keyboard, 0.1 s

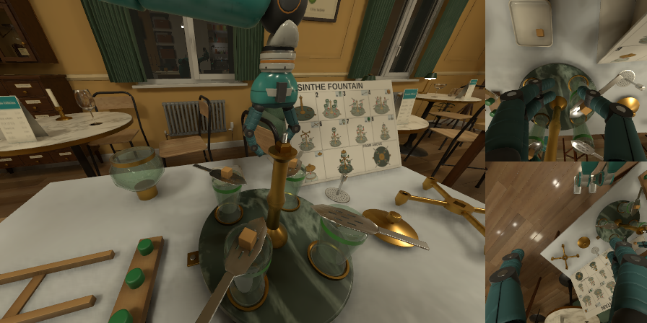R 343 -159 17, 0 100 0, -91 0 42, 126, tips 0 -75 146, 12 74 147, -12 74 147. L 59 152 329, 0 100 0, 99 0 15, 33, tips 0 26 146, 12 -25 147, -12 -24 147. Base. Head 25 30. Camera 300, 0 50 87, 100 0 0

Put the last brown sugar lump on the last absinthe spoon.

L> a14 f8 w13 q6
